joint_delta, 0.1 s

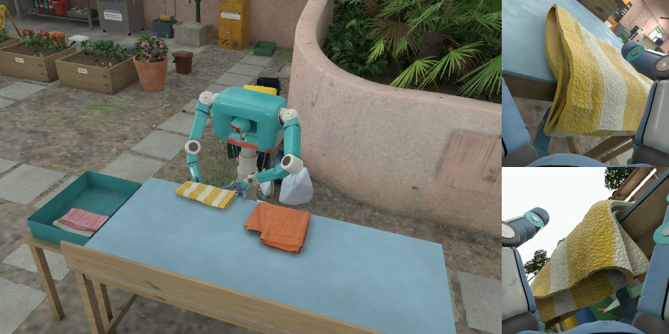R joints 45 9 -109 39 -78 -107 -21, 494 -118 787, 67 20 72, 68 24 -69, 89, tips 0 -51 123, 92 0 112, 0 51 123, -97 0 108. L joints 64 35 -113 106 -44 -87 -62, 486 105 803, 95 -30 -1, -4 -14 99, 88, tips 0 51 123, 96 0 108, 0 -50 123, -96 0 108. Torso joints 389. Base. Camera 2036 845 2095, -78 -31 -54, -40 91 5

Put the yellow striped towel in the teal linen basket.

R503505500512499499493501t500501500i504500496m500500501r500500500 L500500501497500503502501t500500500i500500500m500500500r501500500
